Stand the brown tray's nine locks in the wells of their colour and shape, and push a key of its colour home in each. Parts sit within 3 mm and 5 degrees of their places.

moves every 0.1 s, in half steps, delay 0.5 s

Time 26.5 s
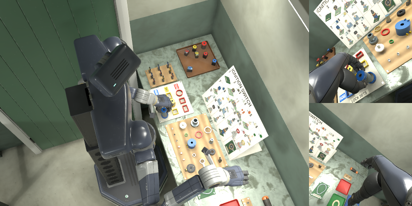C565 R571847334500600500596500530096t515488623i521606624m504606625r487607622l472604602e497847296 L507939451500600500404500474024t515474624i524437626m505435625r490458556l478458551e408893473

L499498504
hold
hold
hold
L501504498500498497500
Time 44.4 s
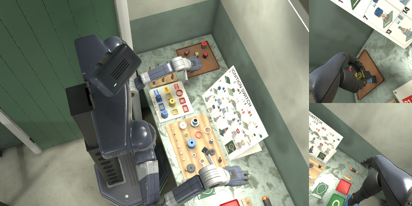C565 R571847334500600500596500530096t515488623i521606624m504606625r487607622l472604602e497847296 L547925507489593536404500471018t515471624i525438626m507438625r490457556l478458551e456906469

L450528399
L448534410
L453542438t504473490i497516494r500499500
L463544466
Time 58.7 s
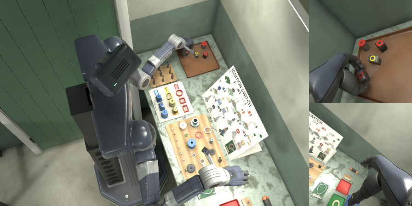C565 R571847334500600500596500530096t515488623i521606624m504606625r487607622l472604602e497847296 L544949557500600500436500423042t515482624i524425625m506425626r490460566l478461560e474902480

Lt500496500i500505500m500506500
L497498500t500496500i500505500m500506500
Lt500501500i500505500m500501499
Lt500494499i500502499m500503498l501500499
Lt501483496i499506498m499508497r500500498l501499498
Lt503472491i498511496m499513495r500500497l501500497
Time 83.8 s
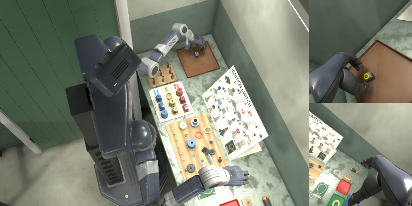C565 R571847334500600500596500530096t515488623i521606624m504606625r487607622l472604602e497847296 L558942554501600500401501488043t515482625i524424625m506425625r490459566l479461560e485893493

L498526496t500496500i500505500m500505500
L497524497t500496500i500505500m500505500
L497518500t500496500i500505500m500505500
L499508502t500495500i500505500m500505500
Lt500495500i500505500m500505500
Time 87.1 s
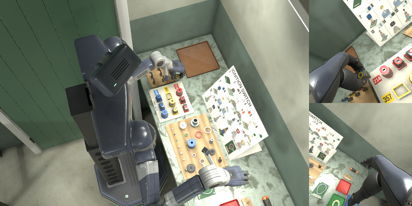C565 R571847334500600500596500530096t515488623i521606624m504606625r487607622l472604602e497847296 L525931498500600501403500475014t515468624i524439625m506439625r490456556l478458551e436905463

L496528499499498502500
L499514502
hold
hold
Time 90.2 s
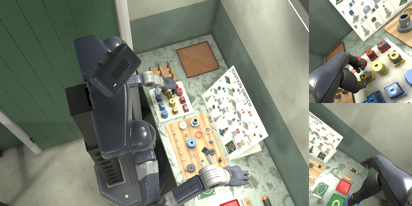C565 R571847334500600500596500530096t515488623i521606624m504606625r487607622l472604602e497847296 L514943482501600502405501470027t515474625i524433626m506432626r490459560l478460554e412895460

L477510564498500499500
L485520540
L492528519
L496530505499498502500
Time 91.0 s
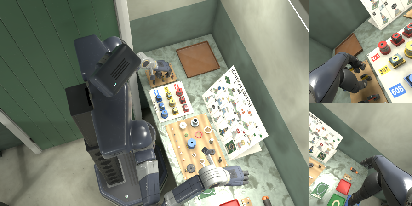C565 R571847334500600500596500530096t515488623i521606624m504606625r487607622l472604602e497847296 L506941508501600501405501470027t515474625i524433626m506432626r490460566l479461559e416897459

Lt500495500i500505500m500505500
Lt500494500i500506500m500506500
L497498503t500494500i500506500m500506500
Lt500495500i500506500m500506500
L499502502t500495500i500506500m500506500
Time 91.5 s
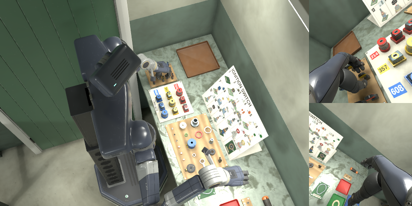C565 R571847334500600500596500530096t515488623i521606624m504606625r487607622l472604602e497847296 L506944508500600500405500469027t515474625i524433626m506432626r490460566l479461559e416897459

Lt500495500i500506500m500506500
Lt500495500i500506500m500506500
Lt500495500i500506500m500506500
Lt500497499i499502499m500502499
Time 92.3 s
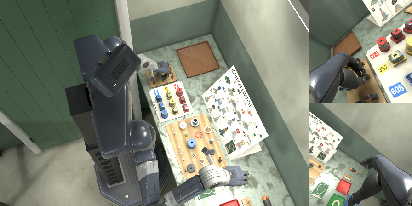C565 R571847334500600500596500530096t515488623i521606624m504606625r487607622l472604602e497847296 L506945508500600500405500469004t515464625i525445626m506445626r490460566l479461559e416898459

Lr500500497l501499497
L499496502t501490497
L499482502r500500497l500500498
L500468500r500500497l500500498
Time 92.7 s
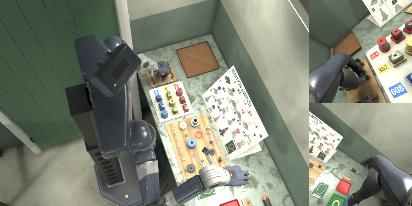C565 R571847334500600500596500530096t515488623i521606624m504606625r487607622l472604602e497847296 L506945508500600500405500469002t515463624i524447626m506446625r490460564l479461558e416898459

L508460499
L522456493r500499497l500499498
L541456464
L553462432501498498500
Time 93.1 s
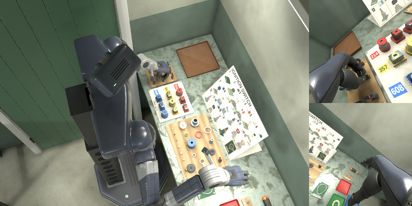C565 R571847334500600500596500530096t515488623i521606624m504606625r487607622l472604602e497847296 L506944508500600500405500469001t515462624i524446626m506446625r490460561l479460554e416898459

L552470408
L546478394500500497500r499499499l500499499
L538486385500500497500
L528492384
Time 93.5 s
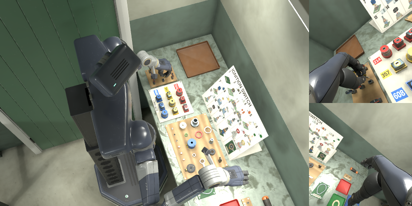C565 R571847334500600500596500530096t515488623i521606624m504606625r487607622l472604602e497847296 L510935506500600500405500469001t515462624i524446626m506446625r490459557l479460552e419899460

L514498391500498497500
L502504405
L489506433500500497500
L480506462
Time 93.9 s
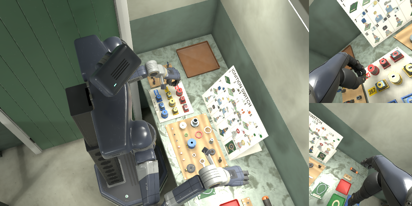C565 R571847334500600500596500530096t515488623i521606624m504606625r487607622l472604602e497847296 L521929485501600501405502468001t515462624i524446626m506446625r490458556l478459551e421900464

L485502484
L493500496
hold
L499500502
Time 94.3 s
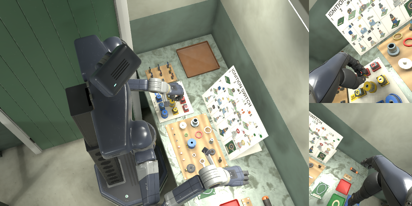C565 R571847334500600500596500530096t515488623i521606624m504606625r487607622l472604602e497847296 L524929462503600502405503468001t515462624i524446626m506446625r490458556l478459551e424902469

L500500500
L502504494500498503500
L505508488503498505500
L505512488503498505500
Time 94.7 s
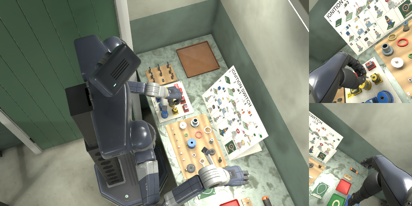C565 R571847334500600500596500530096t515488623i521606624m504606625r487607622l472604602e497847296 L522930459503600502405504468001t515462624i524446626m506446625r490458556l478459551e422901471

L503514490502498504500
L500516494500500503500
L498516499
L497514500
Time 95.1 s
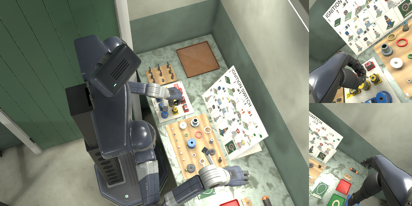C565 R571847334500600500596500530096t515488623i521606624m504606625r487607622l472604602e497847296 L522931458502600502406502467001t515462624i524446626m506446625r490458556l478459551e423901471

L497512503
hold
hold
L497500500
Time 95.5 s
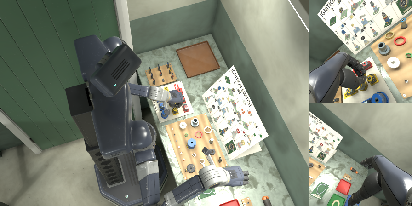C565 R571847334500600500596500530096t515488623i521606624m504606625r487607622l472604602e497847296 L523934455499600504406500467001t515462624i524446626m506446625r490458556l478459551e427903471

hold
hold
L499508502
L499518502t502490496r500499500
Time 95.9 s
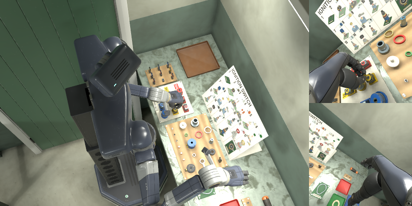C565 R571847334500600500596500530096t515488623i521606624m504606625r487607622l472604602e497847296 L523936456499600503406500467001t515462624i524446626m506446625r490458556l478459551e426902471

L496520502
L496518502
L497516503
L497512503
L497502500
L496498502
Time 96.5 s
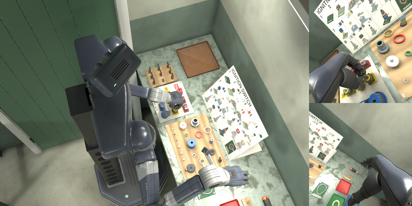C565 R571847334500600500596500530096t515488623i521606624m504606625r487607622l472604602e497847296 L523938455499600503406500467001t515462624i524446626m506446625r490458556l478459551e426902471

hold
L497498500
L497498500
hold
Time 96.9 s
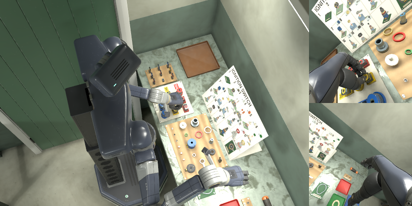C565 R571847334500600500596500530096t515488623i521606624m504606625r487607622l472604602e497847296 L523940456499600503406501467001t515462623i524446626m506446625r490457556l478459551e425902471

Lt501492498i499505498m499503499
L499498502t500497499i500502499m500501499
L499496502t500501500i500499500m500499500
Lt500502500i500498500m500498500
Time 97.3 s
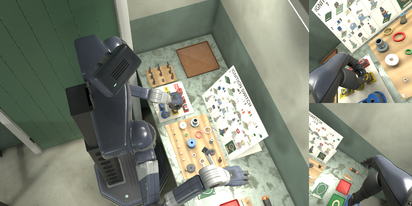C565 R571847334500600500596500530096t515488623i521606624m504606625r487607622l472604602e497847296 L523940456499600503406500467001t515462623i524446626m506446625r490457556l478459551e425902471

Lt500503500i500497500m500497500
L497496500t500504500i500496500m500496500
L497492500t500507500i500491500m500492500r500501502l500500503
L499480502t500505500m500493500r500502506l500501503
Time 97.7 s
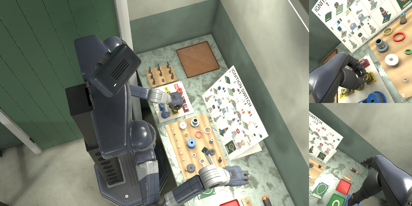C565 R571847334500600500596500530096t515488623i521606624m504606625r487607622l472604602e497847296 L523940456499600503406500467003t515463624i524446626m506445625r490457556l478459551e425902471

L499468502r500502506l501502506
L500460503r500500502l500501504
L506458508r500501503l500500503
L518468531r500501503l500500502
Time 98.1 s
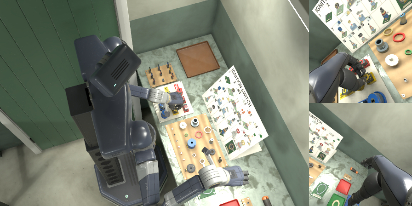C565 R571847334500600500596500530096t515488623i521606624m504606625r487607622l472604602e497847296 L523939456499600503406500467011t515467624i524442626m506441625r490457556l478459551e425902471

L526482559
L521492589497500500500r500500502
L513500608l501500501
L501506616498502499500
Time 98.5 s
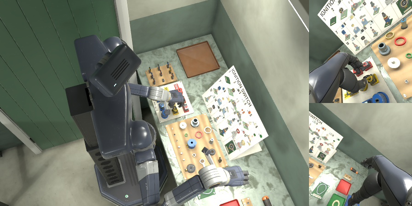C565 R571847334500600500596500530096t515488623i521606624m504606625r487607622l472604602e497847296 L524931456499600503406500467021t515471624i524435626m506435625r490459562l478460557e428903471

L492510617
L485516616
L482520613500502497500
L473528603
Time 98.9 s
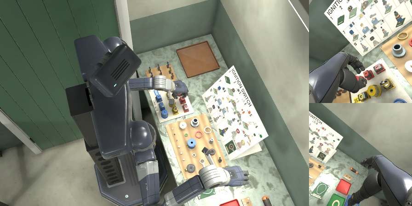C565 R571847334500600500596500530096t515488623i521606624m504606625r487607622l472604602e497847296 L529929471498600502406499467021t515471624i524435626m506435625r490460565l478460558e431904468

L464532588
L465536557500500500500
L471536528
L481536510
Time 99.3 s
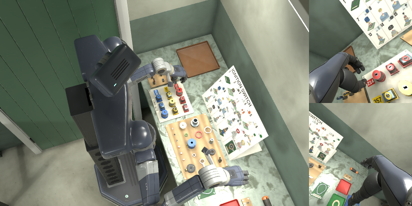C565 R571847334500600500596500530096t515488623i521606624m504606625r487607622l472604602e497847296 L527932499499600501405500468021t515471624i524435626m506435625r490460566l479460559e434904463

L493532502500502500500
L498520499
hold
L497500500
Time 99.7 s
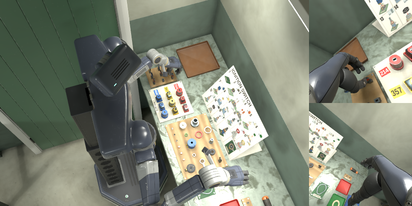C565 R571847334500600500596500530096t515488623i521606624m504606625r487607622l472604602e497847296 L521939512500600500405500468021t515471624i524435626m506435625r490460566l479460559e436905461

hold
hold
hold
L499498502498498499500t500497501i500506500m500505500
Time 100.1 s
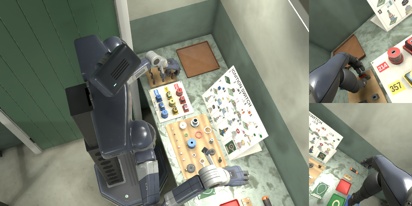C565 R571847334500600500596500530096t515488623i521606624m504606625r487607622l472604602e497847296 L520945513500600501405500469021t515471624i524435626m506435625r490460566l479460559e434904460

hold
Lt500496500i500506500m500505500
L497502500t500495500i499506500m500505500
Lt500495500i500506500m500505500
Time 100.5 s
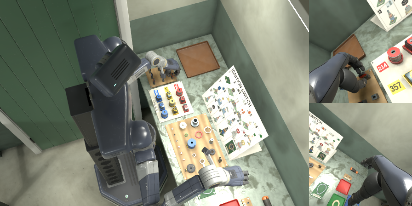C565 R571847334500600500596500530096t515488623i521606624m504606625r487607622l472604602e497847296 L520944513500600501405500469021t515471624i524435626m506435625r490460566l479460559e434904460

Lt500495500i500507500m500505500
Lt500495500m500505500
Lt500499500i499503499m500501500
Lt500494498i498504498m500502499
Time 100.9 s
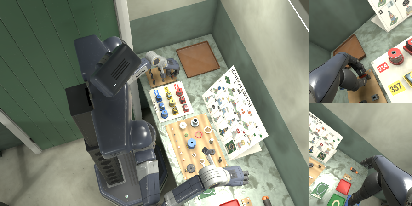C565 R571847334500600500596500530096t515488623i521606624m504606625r487607622l472604602e497847296 L520944513500600500405500468012t515468625i524441626m506441625r490460566l479460559e434904460

Lt501490496i498506497m500503497r500499498l500500498
Lt501487495i498507497m499505497r500500497
Lt501489496r500500497l501500497
Lr500500497
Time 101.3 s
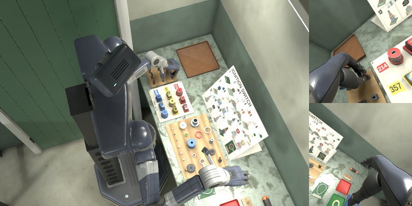C565 R571847334500600500596500530096t515488623i521606624m504606625r487607622l472604602e497847296 L520944512500600500405500468003t515464625i524447627m506446626r490460566l479460559e434904460

L499496502r500500497l501499498
L499484502r500500497l500500498
L498468499
L499454492r500499497l500500498
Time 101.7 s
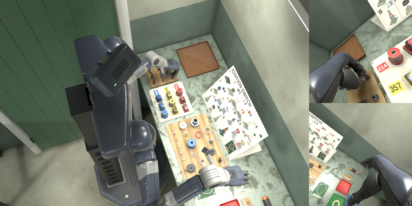C565 R571847334500600500596500530096t515488623i521606624m504606625r487607622l472604602e497847296 L520945512500600500405500468001t515462624i524447626m506446625r490460563l479460557e434904460

L505446478
L517450449
L528456421501500498500r500499498l500499498
L534466402
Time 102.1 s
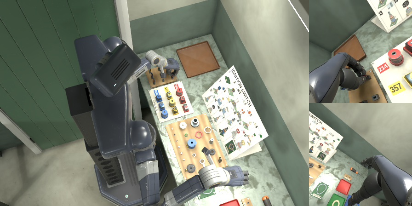C565 R571847334500600500596500530096t515488623i521606624m504606625r487607622l472604602e497847296 L520942512500600500405500468001t515463624i523447626m506446625r490460560l479460554e434904460

L536474394500498497500
L537484392r499498499l500499499
L538492393
L535502404500500497500
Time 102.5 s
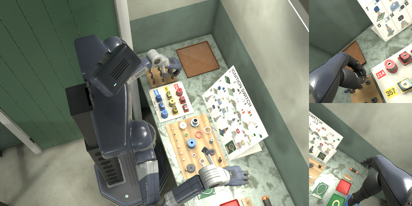C565 R571847334500600500596500530096t515488623i521606624m504606625r487607622l472604602e497847296 L523932504500600500405500468001t515463624i523447626m506446625r490459558l479460553e434904461

L528510418
L517518443
L508520470
L502514489498500499500
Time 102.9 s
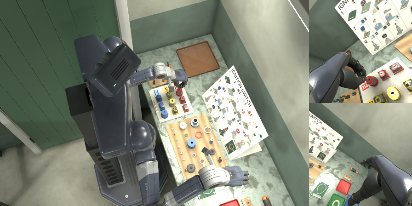C565 R571847334500600500596500530096t515488623i521606624m504606625r487607622l472604602e497847296 L531927481502600501405502468001t515463624i523447626m506446625r490458556l478458551e432904465

hold
hold
hold
hold
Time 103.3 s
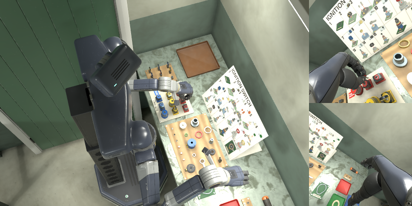C565 R571847334500600500596500530096t515488623i521606624m504606625r487607622l472604602e497847296 L537930465503600501405503467001t515463624i523447626m506446625r490457556l478458550e437905469

L501504493500498500500
L503508487500496503500
L506512487
L505516488499500502500
L500516494499500502500
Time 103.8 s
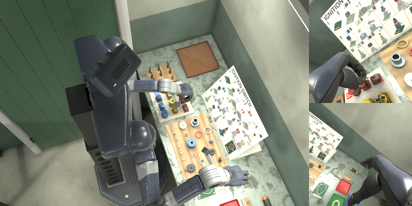C565 R571847334500600500596500530096t515488623i521606624m504606625r487607622l472604602e497847296 L537931464503600501406503467001t515463624i523447626m506446625r490457556l478458550e437905469

L498516499
L497514500
L496512502
L497508503
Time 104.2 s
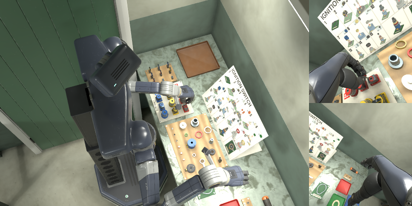C565 R571847334500600500596500530096t515488623i521606624m504606625r487607622l472604602e497847296 L539933461502600501406502466001t515463624i523447626m506446625r490457556l478458550e440906469

hold
hold
hold
L497508500
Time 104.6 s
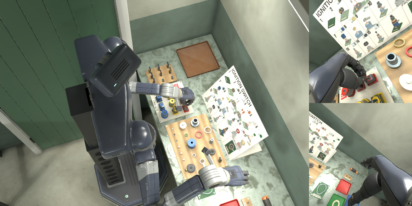C565 R571847334500600500596500530096t515488623i521606624m504606625r487607622l472604602e497847296 L539936461501600501406501466001t515462624i523447626m506446625r490457556l478458550e439906469

L497516500
L497520500
L499520502
L497516503
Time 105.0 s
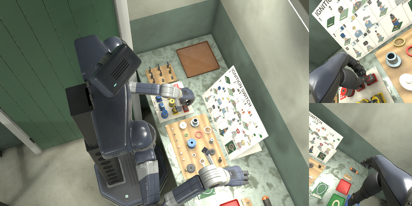C565 R571847334500600500596500530096t515488623i521606624m504606625r487607622l472604602e497847296 L539937461501600501406501466001t515462624i523447626m506446625r490457556l478458550e439906469

L497510503
L497504503
L497500503
L497498503
